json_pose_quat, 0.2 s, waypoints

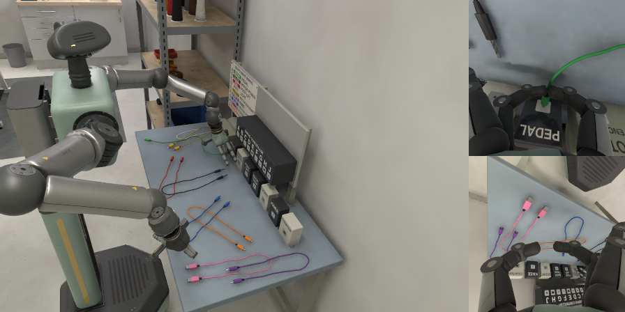R 264 -449 157, 28 26 -92, -52 85 8, 18, tips 0 -19 129, 23 100 131, 0 17 130, -23 100 131. L 646 154 36, 25 -7 -97, -6 99 -9, 0, tips 0 11 129, 23 -104 128, 0 -7 131, -23 -103 128. Base. Camera 99 -1102 1020, 36 73 -59, 92 -39 8
{"right": {"position": [0.264, -0.449, 0.157], "rotation": [0.172, -0.259, 0.946, 0.089], "gripper": 0.018, "thumb": [0.000, -0.019, 0.129], "index": [0.023, 0.100, 0.131], "middle": [0.000, 0.017, 0.130], "ring": [-0.023, 0.100, 0.131]}, "left": {"position": [0.646, 0.154, 0.036], "rotation": [0.125, -0.038, 0.991, -0.041], "gripper": 0.000, "thumb": [0.000, 0.011, 0.129], "index": [0.023, -0.104, 0.128], "middle": [0.000, -0.007, 0.131], "ring": [-0.023, -0.103, 0.128]}, "base": [0.000, 0.000, 0.000]}

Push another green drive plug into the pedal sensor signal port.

{"right": {"thumb": [0.000, -0.018, 0.129], "index": [0.023, 0.103, 0.128], "middle": [0.000, 0.017, 0.131], "ring": [-0.023, 0.103, 0.128]}, "left": {"position": [0.650, 0.153, 0.037], "thumb": [0.000, 0.004, 0.125], "index": [0.023, -0.103, 0.128], "middle": [0.000, 0.004, 0.124], "ring": [-0.023, -0.104, 0.128]}}
